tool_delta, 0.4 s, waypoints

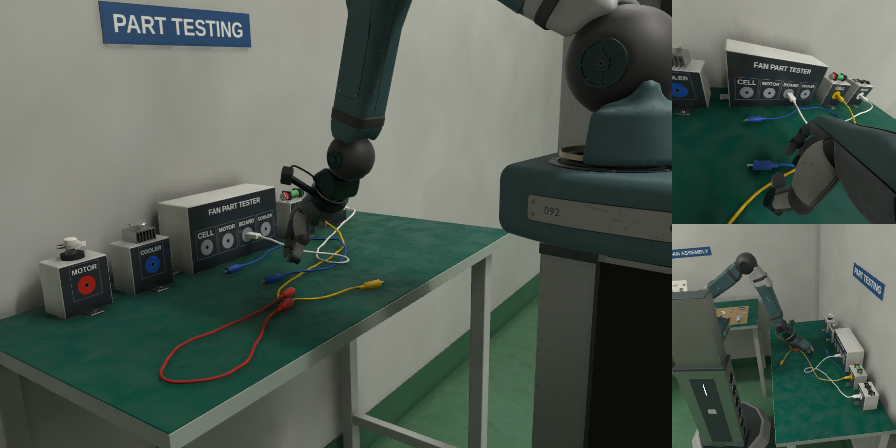R -97 312 1016, -38 91 -17, -22 9 97, 18, tips 17 24 106, 17 70 108, 6 44 74. Base. Camera 1148, -1 24 97, 100 3 0

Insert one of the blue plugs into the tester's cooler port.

R506508540501500497494t500505499i500494499m501500499 B500500500
